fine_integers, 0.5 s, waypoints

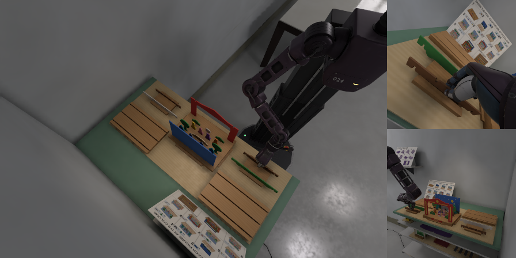R 380 -144 898, 8 -3 -100, 94 -34 8, 0, tips 12 32 104, 20 44 106, 6 44 105, -8 35 48, -18 34 43. Base. Camera 773 -382 1953, -40 -14 -90, -33 94 0
38024,-14380,89784,25112,17670,658,0,1244,3202,10403,1964,4375,10569,596,4411,10519,-816,3465,4780,-1799,3432,4316,0,0,0

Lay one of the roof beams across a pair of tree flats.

36301,-22407,100090,19357,24035,897,58,1439,4469,9955,1779,3596,10263,509,3822,10231,-822,3477,4755,-1770,3436,4315,5,4,-1
